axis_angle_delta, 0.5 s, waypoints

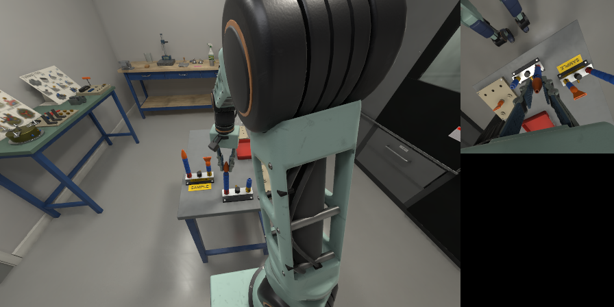R 443 80 198, 0 -1 -100, 29 96 -1, 23. Base. Camera 3 124 663, 74 -10 -67, -14 -99 0

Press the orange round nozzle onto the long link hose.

position: -0.2 0.2 -2.4; gripper: 0.0
base: 0.0 0.0 0.0
